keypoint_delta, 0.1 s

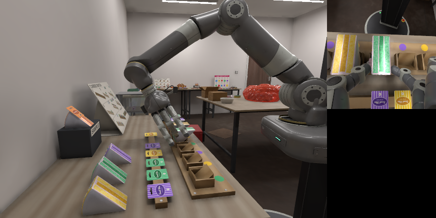R 39 212 638, 50 86 1, 9 -5 -99, 45, tips 0 -37 176, 30 109 169, 0 31 178, -30 106 171. Base. Camera 1071, 0 19 98, 100 1 0

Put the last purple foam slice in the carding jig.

R500500500499500510501499490t500495500i500508494m500506500r500514491
